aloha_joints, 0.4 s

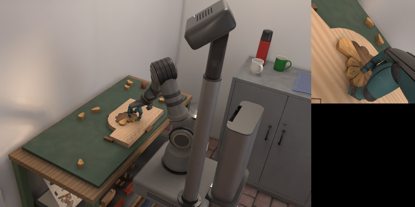R joints -18 20 -63 131 81 45 -113, 389 -165 56, 0 0 -100, 99 17 0, 18, tips 13 18 104, 12 60 105, 6 37 53. Torso joints 570. Base. Camera -278 924 948, 38 -76 -53, -87 -49 7
[-0.321, 0.348, -1.092, 2.285, 1.406, 0.785, -1.973, 0.23, 0.013, 0.018, 0.104, 0.012, 0.060, 0.105, 0.006, 0.037, 0.053, 0.570, 0.000, 0.000, 0.000]

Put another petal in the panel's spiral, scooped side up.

[-0.353, 0.310, -1.123, 2.278, 1.346, 0.774, -1.921, 0.32, 0.013, 0.012, 0.104, 0.012, 0.065, 0.105, 0.006, 0.037, 0.057, 0.570, 0.000, 0.000, 0.000]
